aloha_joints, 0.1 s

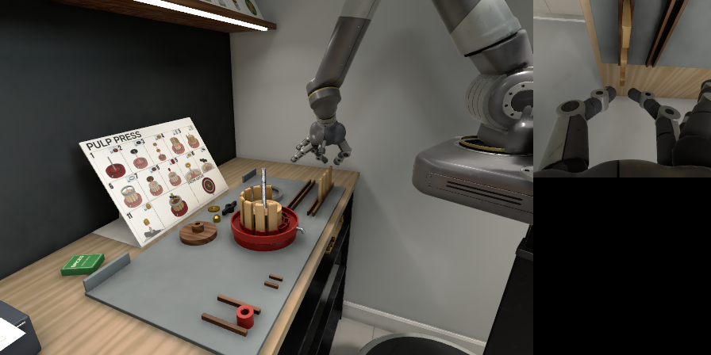R joints -36 28 -25 129 -56 33 25, 515 -33 124, 22 -48 -85, 91 41 0, 19, tips 0 -22 176, 30 125 157, 0 20 178, -30 124 157. Torso joints 798. Base. Camera -89 778 429, 71 -61 -35, -65 -76 -2
[-0.637, 0.480, -0.431, 2.252, -0.972, 0.570, 0.433, 0.13, 0.000, -0.022, 0.176, 0.030, 0.125, 0.157, 0.000, 0.020, 0.178, -0.030, 0.124, 0.157, 0.798, 0.000, 0.000, 0.000]

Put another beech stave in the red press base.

[-0.641, 0.506, -0.434, 2.251, -0.977, 0.546, 0.461, 0.13, 0.000, -0.022, 0.176, 0.030, 0.125, 0.156, 0.000, 0.020, 0.178, -0.030, 0.125, 0.157, 0.798, 0.000, 0.000, 0.000]
